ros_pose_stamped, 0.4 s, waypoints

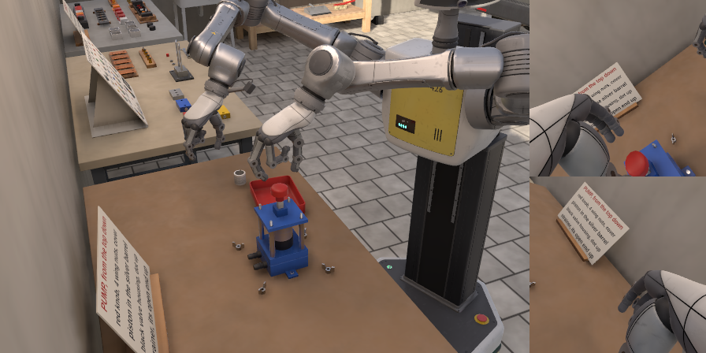R 651 -291 171, 0 0 -100, 100 0 0, 42, tips 12 11 130, 16 91 131, 6 47 80, -11 43 71. L 670 8 246, 0 0 -100, -93 36 0, 53, tips 13 -16 134, 25 -86 135, 7 -86 135, -11 -43 72. Camera 1304 718 785, -55 -66 -51, -75 66 -5
right_pose: {position: {x: 0.6505, y: -0.2910, z: 0.1711}, orientation: {x: 0.708, y: 0.706, z: 0.001, w: 0.000}}
right_gripper: {position: 0.0421}
right_thumb: {thumb_x: 0.0124, thumb_y: 0.0107, thumb_z: 0.1298}
right_index: {index_x: 0.0164, index_y: 0.0908, index_z: 0.1313}
right_middle: {middle_x: 0.0065, middle_y: 0.0471, middle_z: 0.0798}
right_ring: {ring_x: -0.0106, ring_y: 0.0434, ring_z: 0.0714}
left_pose: {position: {x: 0.6701, y: 0.0085, z: 0.2459}, orientation: {x: -0.565, y: 0.825, z: 0.002, w: 0.000}}
left_gripper: {position: 0.0534}
left_thumb: {thumb_x: 0.0130, thumb_y: -0.0163, thumb_z: 0.1340}
left_index: {index_x: 0.0254, index_y: -0.0859, index_z: 0.1354}
left_middle: {middle_x: 0.0068, middle_y: -0.0858, middle_z: 0.1353}
left_ring: {ring_x: -0.0107, ring_y: -0.0433, ring_z: 0.0718}

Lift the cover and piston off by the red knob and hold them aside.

right_pose: {position: {x: 0.6498, y: -0.2911, z: 0.1710}, orientation: {x: 0.709, y: 0.706, z: 0.001, w: 0.001}}
right_gripper: {position: 0.0418}
right_thumb: {thumb_x: 0.0124, thumb_y: 0.0106, thumb_z: 0.1298}
right_middle: {middle_x: 0.0070, middle_y: 0.0470, middle_z: 0.0790}
right_ring: {ring_x: -0.0106, ring_y: 0.0439, ring_z: 0.0714}
left_pose: {position: {x: 0.6694, y: 0.0085, z: 0.1981}, orientation: {x: -0.561, y: 0.827, z: 0.003, w: 0.000}}
left_gripper: {position: 0.0532}
left_thumb: {thumb_x: 0.0131, thumb_y: -0.0161, thumb_z: 0.1340}
left_index: {index_x: 0.0254, index_y: -0.0861, index_z: 0.1354}
left_middle: {middle_x: 0.0067, middle_y: -0.0860, middle_z: 0.1353}
left_ring: {ring_x: -0.0107, ring_y: -0.0433, ring_z: 0.0719}
